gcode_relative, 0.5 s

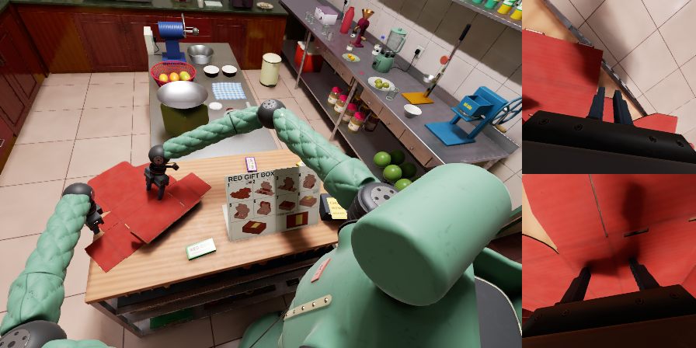R 905 -193 17, 6 33 -94, -98 19 0, 70. L 960 71 37, 4 11 -99, 99 -17 2, 16. Base. Camera 257 257 1006, 21 -63 -75, -88 -45 13

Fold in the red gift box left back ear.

T1 G91 G1 X-0.4 Y0.1 Z0.5 A0.0 B0.0 C0.0 S70.0
T2 G91 G1 X9.2 Y0.4 Z-25.4 A-0.6 B0.6 C3.6 S20.5
